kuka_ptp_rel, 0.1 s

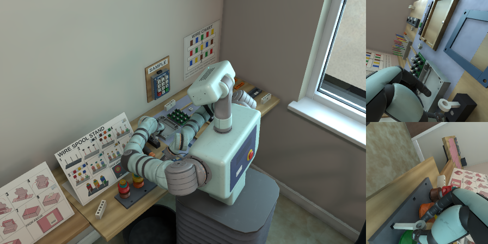R joints 46 35 -76 126 38 -77 38, 323 11 80, 37 -8 -93, 22 98 0, 8, tips 13 25 104, 13 53 105, 5 38 53. L joints 72 6 -75 64 83 -45 -29, 468 -188 86, 36 -8 -93, 22 98 0, 20, tips 13 -16 105, 13 -62 105, 5 -37 62. Torso joints 289. Base. Camera -379 940 1441, 39 -63 -67, -85 -52 0

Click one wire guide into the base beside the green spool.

R: PTP_REL {A1 -0.28, A2 -0.02, A3 -0.18, A4 -0.31, A5 -0.51, A6 0.45, A7 -0.20}
R: GRIP(0.0)
L: GRIP(19.6)
